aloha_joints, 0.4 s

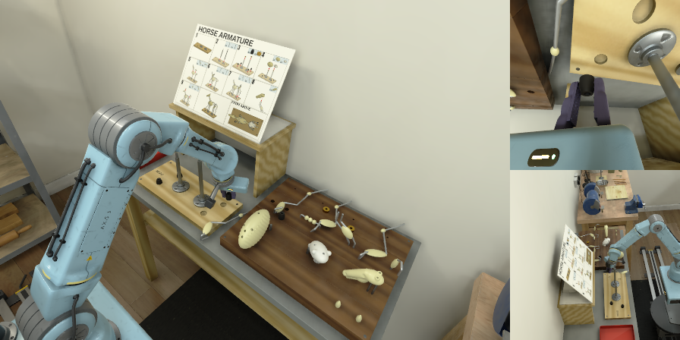R joints 3 29 6 105 -3 37 -42, 596 33 40, 24 12 -96, -48 88 -1, 21. Torso joints 462. Base. Camera 65 -464 714, 64 46 -61, 62 -78 6
[0.055, 0.504, 0.102, 1.835, -0.047, 0.645, -0.733, 0.29, 0.462, 0.000, 0.000, 0.000]

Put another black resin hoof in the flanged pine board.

[0.010, 0.547, 0.102, 1.870, -0.029, 0.550, -0.676, 0.01, 0.462, 0.000, 0.000, 0.000]
